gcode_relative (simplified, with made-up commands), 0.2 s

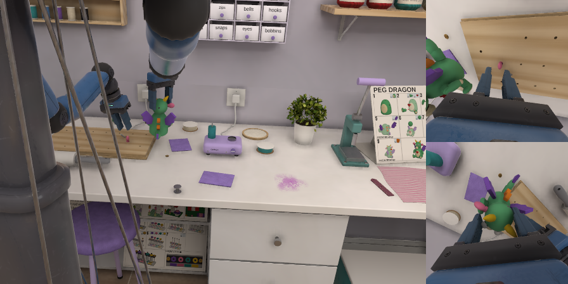R 665 62 184, -2 4 -100, -89 46 3, 66. L 623 196 93, 23 -19 -96, 4 98 -18, 26. Base. Camera -530 -437 626, 88 21 -42, 25 -97 4

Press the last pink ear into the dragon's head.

T1 G91 G1 X0.5 Y-3.0 Z-0.2 A-0.8 B-0.4 C13.1 S25.8
T2 G91 G1 X6.7 Y-1.0 Z-7.6 A4.7 B3.2 C6.4 S26.2
